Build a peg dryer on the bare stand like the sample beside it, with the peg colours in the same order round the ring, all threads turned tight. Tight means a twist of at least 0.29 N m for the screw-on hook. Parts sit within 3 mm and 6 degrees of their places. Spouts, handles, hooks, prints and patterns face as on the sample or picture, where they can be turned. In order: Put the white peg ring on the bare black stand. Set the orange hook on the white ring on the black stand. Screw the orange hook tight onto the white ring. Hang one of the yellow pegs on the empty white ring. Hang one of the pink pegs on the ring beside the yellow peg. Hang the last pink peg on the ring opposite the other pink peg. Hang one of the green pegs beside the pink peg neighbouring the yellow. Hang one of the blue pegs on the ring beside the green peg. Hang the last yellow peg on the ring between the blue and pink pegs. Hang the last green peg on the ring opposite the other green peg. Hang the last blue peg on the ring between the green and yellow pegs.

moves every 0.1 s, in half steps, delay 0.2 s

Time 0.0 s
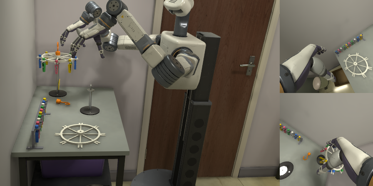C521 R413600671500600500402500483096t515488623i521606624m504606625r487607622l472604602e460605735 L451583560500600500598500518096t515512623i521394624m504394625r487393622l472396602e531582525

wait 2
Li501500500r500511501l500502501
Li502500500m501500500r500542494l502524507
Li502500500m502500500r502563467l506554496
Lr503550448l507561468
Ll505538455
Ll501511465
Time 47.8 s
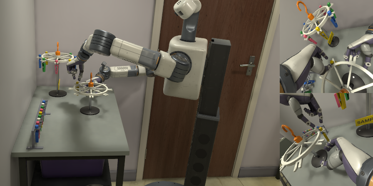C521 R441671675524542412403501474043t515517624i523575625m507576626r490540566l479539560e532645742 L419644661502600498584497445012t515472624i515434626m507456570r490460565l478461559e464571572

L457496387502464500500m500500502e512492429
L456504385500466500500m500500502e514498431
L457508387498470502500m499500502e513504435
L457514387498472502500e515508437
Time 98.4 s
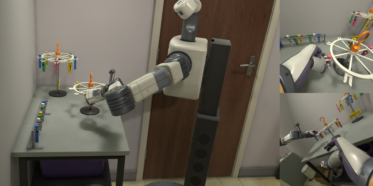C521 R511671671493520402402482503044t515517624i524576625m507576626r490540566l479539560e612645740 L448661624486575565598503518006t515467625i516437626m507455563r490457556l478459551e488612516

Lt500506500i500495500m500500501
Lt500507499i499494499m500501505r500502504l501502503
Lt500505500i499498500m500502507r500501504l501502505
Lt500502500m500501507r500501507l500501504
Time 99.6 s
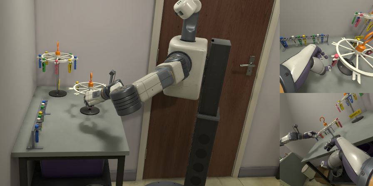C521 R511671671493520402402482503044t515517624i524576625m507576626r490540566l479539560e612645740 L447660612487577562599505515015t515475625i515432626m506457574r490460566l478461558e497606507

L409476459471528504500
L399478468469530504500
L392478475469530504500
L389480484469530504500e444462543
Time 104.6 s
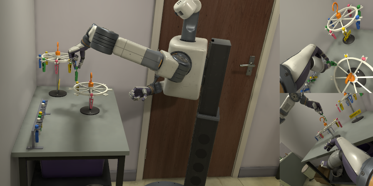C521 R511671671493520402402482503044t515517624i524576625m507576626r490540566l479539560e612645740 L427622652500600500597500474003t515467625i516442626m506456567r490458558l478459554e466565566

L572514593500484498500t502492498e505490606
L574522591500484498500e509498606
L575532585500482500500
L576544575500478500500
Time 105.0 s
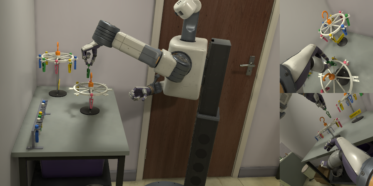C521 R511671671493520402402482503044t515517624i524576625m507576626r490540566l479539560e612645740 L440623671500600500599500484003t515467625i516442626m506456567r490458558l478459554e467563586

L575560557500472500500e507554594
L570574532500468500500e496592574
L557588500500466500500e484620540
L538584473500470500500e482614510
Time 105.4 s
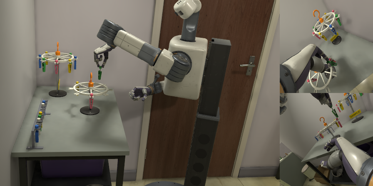C521 R511671671493520402402482503044t515517624i524576625m507576626r490540566l479539560e612645740 L455632684500600500600500500003t516467625i516442626m506456567r490458558l478459554e468572604

L522568461500476500500e487584494
L511546465500484500500
L503524480
hold
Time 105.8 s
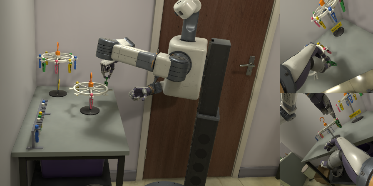C521 R511671671493520402402482503044t515517624i524576625m507576626r490540566l479539560e612645740 L462648679500600500598500520003t516467625i516442626m506456567r490458558l478459554e466589604

hold
hold
hold
hold
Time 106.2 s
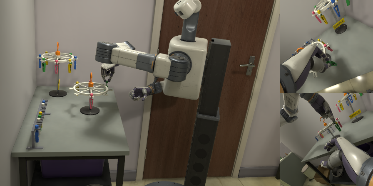C521 R511671671493520402402482503044t515517624i524576625m507576626r490540566l479539560e612645740 L462649678500600500598500521003t516467625i516442626m506456567r490458558l478459554e465590604

hold
L500498500
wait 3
L493500493498498498500
L488500486499498494500
L484500484
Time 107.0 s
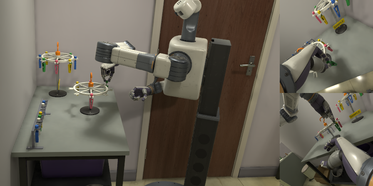C521 R511671671493520402402482503044t515517624i524576625m507576626r490540566l479539560e612645740 L462649678500600500598500521003t516467625i516442626m506456567r490458558l478459554e465590603

L486500484
L488498484
L490500484
L492502487
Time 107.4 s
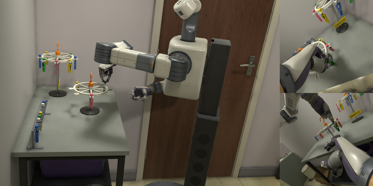C521 R511671671493520402402482503044t515517624i524576625m507576626r490540566l479539560e612645740 L459649675503600500598497522003t516467625i516442626m506456567r490458558l478459554e464590600

L493504489
L495504493
hold
hold
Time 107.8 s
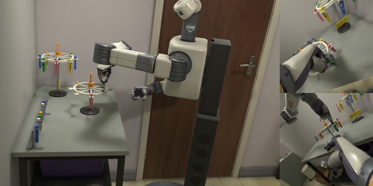C521 R511671671493520402402482503044t515517624i524576625m507576626r490540566l479539560e612645740 L458649672503600500598497522003t516467625i516442626m506456567r490458558l478459554e463590597

hold
hold
hold
Lt500495499i501504499
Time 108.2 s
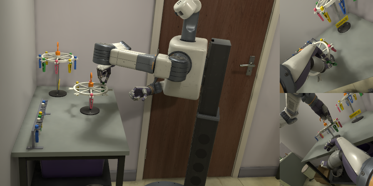C521 R511671671493520402402482503044t515517624i524576625m507576626r490540566l479539560e612645740 L458649672503600500598497522003t516467625i516442626m506456567r490458558l478459554e463590597

L500498500t500499500i500501500
Lt500502500i500498500
Lt500504500i499496500
Lt500507499i499492499m500500501r500500501l500500501
Lt500505499m500501503r500500502l500500502
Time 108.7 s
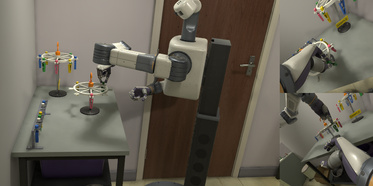C521 R511671671493520402402482503044t515517624i524576625m507576626r490540566l479539560e612645740 L458649672503600500598497522005t515469625i516440626m506456567r490458558l478459554e463590597

Lt500502499i500496499m500500505l500500503
Lt500499500m500500505r500500502l500500502
L500494500m500500504r500500502l500500502
L498478500i500501500
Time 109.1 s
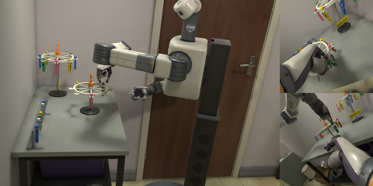C521 R511671671493520402402482503044t515517624i524576625m507576626r490540566l479539560e612645740 L458649672503600500598497522013t515473624i515433625m506457571r490458561l478459556e463590597

L488460500500502500500m500500502r500500502l500500502
L461446503500506500500
L432444498500510500500r500500502l500501501e498462473
L411450488500512500500
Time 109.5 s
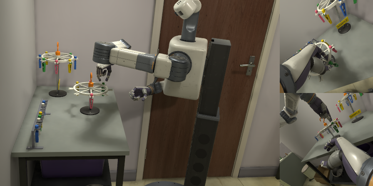C521 R511671671493520402402482503044t515517624i524576625m507576626r490540566l479539560e612645740 L455643672503600500598497520012t515472624i515434625m506457574r490458563l478459558e463587596

L401464470500514500500r500500502
L402482452500512502500r500501501l501501501
L406498436502510502500r500501502
L412508425502510502500r500501501
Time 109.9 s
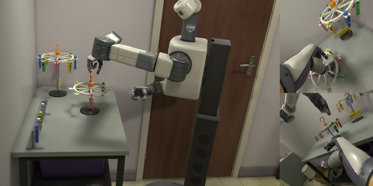C521 R511671671493520402402482504044t515517624i524576625m507576626r490540566l479539560e612645740 L437635668503600499599497512012t515472624i515434625m506457574r490459565l478461559e462582587

L416516420502510502500e495510419
L421520418500508500500e501506421
L421522416500506500500
L423524415500506502500
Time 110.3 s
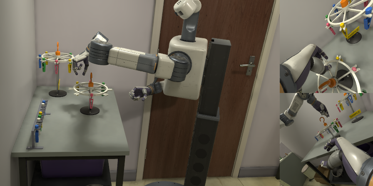C521 R511671671493520402402482504044t515517624i524576625m507576626r490540566l479539560e612644739 L422637655502600500600498506012t515472624i515434625m506457574r490460566l479461560e461584572

L423524415500508502500
L425528415500508502500
L427532415502508500500e510518445
L429534417502510502500
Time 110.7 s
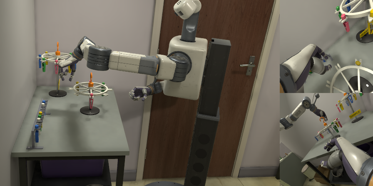C521 R511671671493520402402482503044t515517624i524576625m507576626r490540566l479539560e612645740 L405643636502600499600498501012t515472624i515434625m506457574r490460566l479461560e462588560

L433540418500512502500
L440550423500514502500
L452556437502514502500
L471558460502512502500
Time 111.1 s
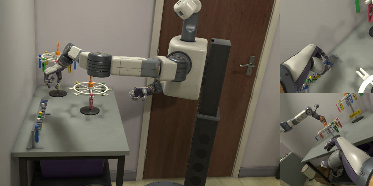C521 R511671671493520402402482504044t515517624i524576625m507576626r490540566l479539560e612645740 L394649623501600499600499494012t515472624i515434625m506457574r490460566l479461560e464593551

L487550480
L495542493e500514502
L498532500
hold
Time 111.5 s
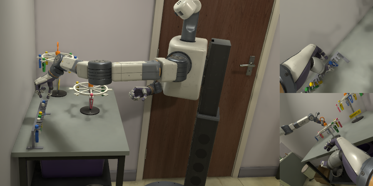C521 R511671671493520402402482503044t515517624i524576625m507576626r490540566l479539560e612645740 L388659615500600500599500487012t515472624i515434625m506457574r490460566l479461560e465598548

hold
L500500500
hold
Lt500496500i500502500
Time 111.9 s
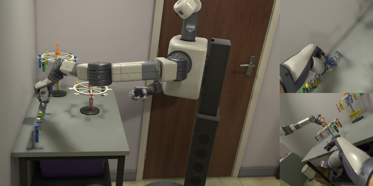C521 R511671671493520402402482503044t515517624i524576625m507576626r490540566l479539560e612645739 L388663615500600500599500488012t515472624i515434625m506457574r490460566l479461560e465599549

Lt500495500i500504500
Lt500495500
Lt500495500i500504500
Lt499495500i500504500
Lt499495500i500504500
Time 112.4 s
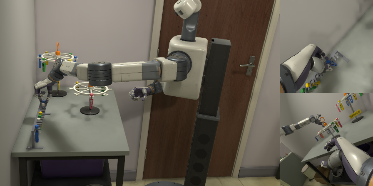C521 R511671671493520402402482503044t515517624i524576625m507576626r490540566l479539560e612644739 L388663615500600500599500488004t516467625i515438625m506457574r490460566l479461560e465599549

Lt500497499i500503499
Lt501494498i501506498m500500497r500500497l500499498
L500500500l501500497
L510496501t501492498i501507498m500500497r500500497l501500497
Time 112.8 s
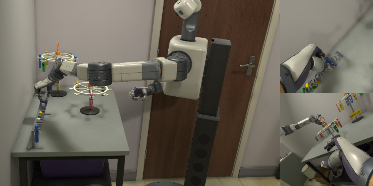C521 R511671671493520402402482503044t515517624i524576625m507576626r490540566l479539560e612644739 L388663615500600500599500488002t515465625i515439625m506457574r490460565l479461559e465599549

L524492503m500500497r500500497l500500498
L538488505m500500497l500500498
L550484507m500500497r500500497l500499498
L562462507
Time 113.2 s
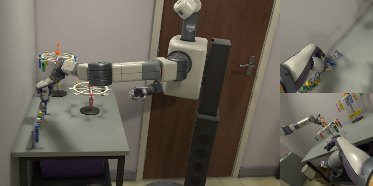C521 R511671671493520402402482503044t515517624i524576625m507576626r490540566l479539560e612644739 L393661616500600500599500488002t515465625i515439625m507456569r491460561l479461555e466598547

L570436504m500500497r499499498l500499498e513464463
Re500500498 L574412502e515452464
L579406501e517448468
L582404503
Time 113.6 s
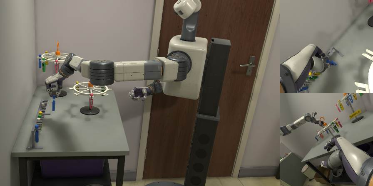C521 R511671671493520402402482503044t515517624i524576625m507576626r490540566l479539560e612644739 L406649617499600500599501488002t515465625i515439625m507456566r490459559l478459553e469592540

L586408506
L591414511
L598426518
L605440527
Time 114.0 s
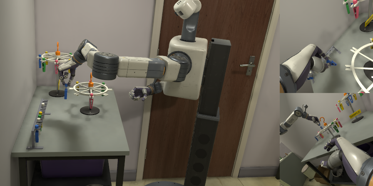C521 R511671671493520402402482503044t515517624i524576625m507576626r490540566l479539560e613645739 L421633618499600500599501488002t515465625i515439625m507456566r490459559l478459553e472584534

L610454536e498462516
L613470542
L615482546498500498500
L616496553
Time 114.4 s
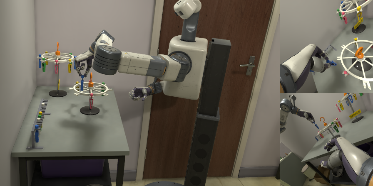C521 R511671671493520402402482503044t515517624i524576625m507576626r490540566l479539560e613645739 L444623625499600500599501488002t515465625i515439625m507456566r490459559l478459553e472578537

L613506556
L607520561e471482591
L598534566e471488605
L583554572e471504617
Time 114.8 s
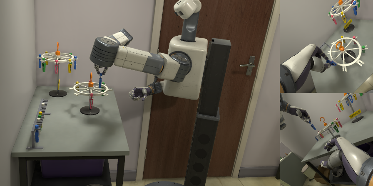C521 R511671671493520402402482503044t515517624i524576625m507576626r490540566l479539560e613645739 L466625635500600500599500488002t515465625i515439625m507456566r490459559l478459553e467574550

L564568578e475526622
L538584574e481542608
L517588569e489550593
L500578555e493546564
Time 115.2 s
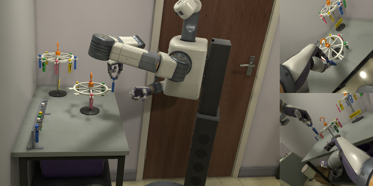C521 R511671671493520402402482503044t515517624i524576625m507576626r490540566l479539560e612645739 L476636648500600499599500488002t515465625i515439625m507456566r490459559l478459553e462577572

L494560540e496538542
L495534522e499522522
L497516508e499508506
Lt502493498m500499500r500499500
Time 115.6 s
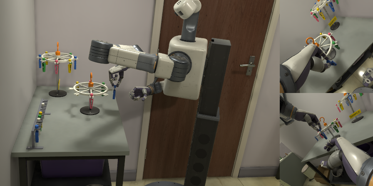C521 R511671671493520402402482503044t515517624i524576625m507576626r490540566l479539560e613645739 L476649656500600499599500488002t515465625i515439625m507456566r490459559l478459553e461585582

hold
hold
L494498499500494498500
L488498496501490496500
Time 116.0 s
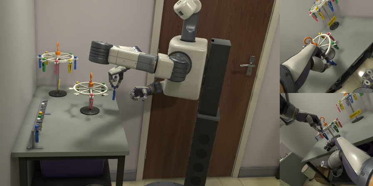C521 R511671671493520402402482503044t515517624i524576625m507576626r490540566l479539560e613645740 L476649657500600500599500488002t516465625i515439625m507456566r490458559l478459553e461585582

L482498496501490496500
L478500495500494498500
L478500497498496498500
L478500497
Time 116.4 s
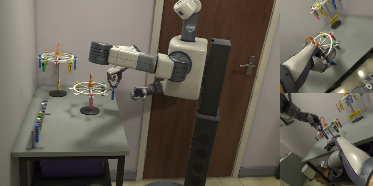C521 R511671671493520402402482503044t515517624i524576625m507576626r490540566l479539560e613645740 L472649656502600500600498494002t516465625i515439625m507456566r490458559l478459553e461585581

L482500498
L484504496
hold
L496502499
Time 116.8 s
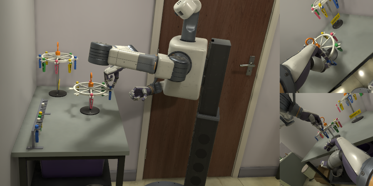C521 R511671671493520402402482503044t515517624i524576625m507576626r490540566l479539560e613645740 L469649655503600499600497494002t516465625i515439625m507456566r490458559l478459553e461586579

hold
hold
hold
L500500500500502500500
L500500500500506500500
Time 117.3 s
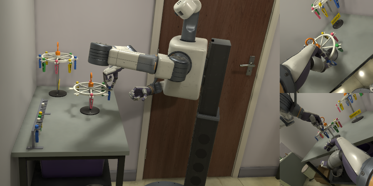C521 R511671671493520402402482503044t515517624i524576625m507576626r490540566l479539560e613645740 L469649655503600499600497494002t516465625i515439625m507456566r490458559l478459553e461586578

L500500500500508500500
L500500500502506500500
hold
L500500500500502500500
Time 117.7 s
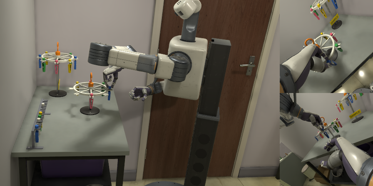C521 R511671671493520402402482503044t515517624i524576625m507576626r490540566l479539560e613645740 L469649655503600500599497490002t516465625i515439625m507456566r490458559l478459553e461586577

hold
hold
Lt500495499i501505499
Lt500498500i500502500
L500498500t500501500i500499500
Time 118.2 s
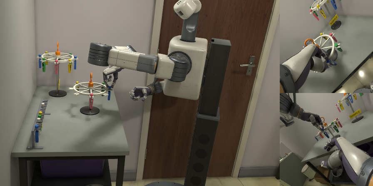C521 R511671671493520402402482503044t515517624i524576625m507576626r490540566l479539560e613645740 L469649655503600499599497489002t516465625i516439625m507456566r490458559l478459553e461586577

Lt500503500i499497500
Lt500505499i499495499
Lt500507499i500494499m500500502r500501503l500501502
Lt500505500i500498500r500502503l500501504
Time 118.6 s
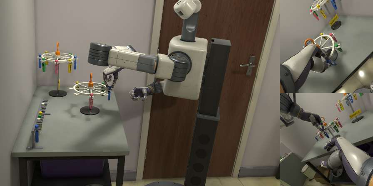C521 R511671671493520402402482503044t515517624i524576625m507576626r490540566l479539560e613645740 L469649655503600499599497489007t516468625i515436625m507455566r490458559l478459553e461586577

Lt500502500m500502505r500502504
L500498498r500501503l500500503
L500482498m500501504
L497464492r500500502l501500502
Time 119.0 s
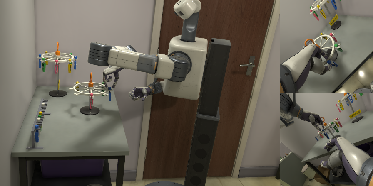C521 R511671671493520402402482503044t515517624i524576625m507576626r490540566l479539560e613645740 L469649655503600499599497489012t515472624i515434625m507457570r490460563l478461557e461586577

L487454462m499500502r500500502e505466450
L476460426500500502500m499499502
L455472401
L442486397
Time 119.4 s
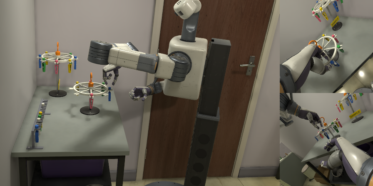C521 R511671671493520402402482504044t515517624i524576625m507576626r490540566l479539560e613645740 L467642649502600499599498489011t516472624i515434625m506457573r490460566l479461559e462581568

L425496401
L418504410500502500500e538508384
L411508415500502502500e541512397
L409512417e541514411
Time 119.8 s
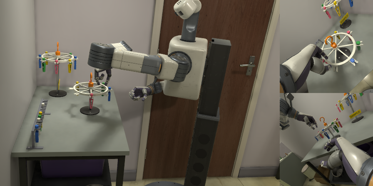C521 R511671671493520402402482503044t515517624i524576625m507576626r490540566l479539560e613645739 L456640632502600500599498489012t516472624i515434625m506457574r490460566l479461559e467582545

L408514419e539518427
L408518420e537514437
L406518422e534514446
L406518424e528514457
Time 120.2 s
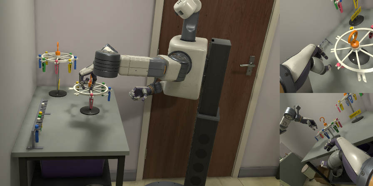C521 R511671671493520402402482503044t515517624i524576625m507576626r490540566l479539560e613645739 L436643614502600500599498488012t516472624i515434625m506457574r490460566l479461559e475584529

L406522424500500502500e523516467
L405526426e518518474
L403530426502500502500e512514484
L405530428
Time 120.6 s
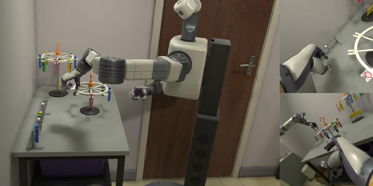C521 R511671671493520402402482504044t515517624i524576625m507576626r490540566l479539560e613645739 L418647599501600499599499488012t516472624i515434625m506457574r490460566l479461559e480587523

L407532430500500502500
L414532435500502502500
L436538453
L460544470
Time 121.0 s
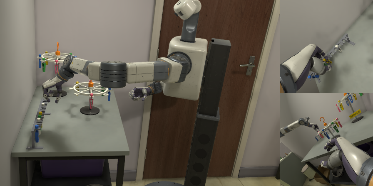C521 R511671671493520402402482503044t515517624i524576625m507576626r490540566l479539560e613645740 L402652587501600500599499488012t516472624i515434625m506457574r490460566l479461559e480590522

L481544489
L494538497
L500522500
hold
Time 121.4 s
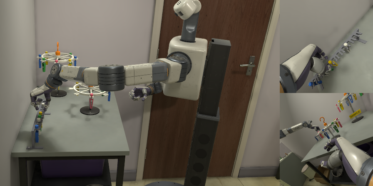C521 R511671671493520402402482503044t515517624i524576625m507576626r490540566l479539560e613645740 L394661582501600500599500487012t516472624i515434625m506457574r490460566l479461559e478594524

L500500500
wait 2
Lt499495500i500505500
hold
Li500506500
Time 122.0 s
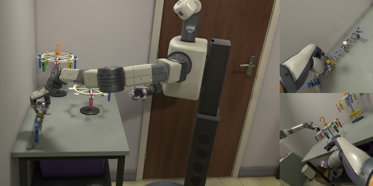C521 R511671671493520402402482503044t515517624i524576625m507576626r490540566l479539560e613645740 L394662582500600500599500487012t516472624i515434626m506457574r490460566l479461559e478595524

Lt500496500i500506500
Lt501496500i501506500
Lt500499500i500502500
Lt500496499i501506498m500500499r500499499
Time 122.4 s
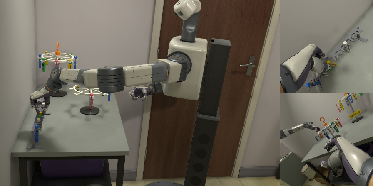C521 R511671671493520402402482503044t515517624i524576625m507576626r490540566l479539560e613645740 L394662582500600500599500487003t515467625i515440626m506457574r490460566l479461559e478595524

Lt500494498i501508497m500500497r500500497l500500497
L508500501t501492498i502509498
L520496503m500500497r500500497
L533494507i501508498m500500497r500500497l500500498e512490484
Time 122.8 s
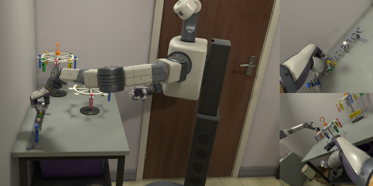C521 R511671671493520402402482503044t515517624i524576625m507576626r490540566l479539560e613645740 L394662582500600500599500487003t515467625i516442626m506456572r490460563l479460557e478595524

L547494511m500500497l501499498e517490480
L564490517500508500500e524490473
L583482528500518500500t500497499i500503499m500500497r500499498l500499498e531490466
L600474536500526500500
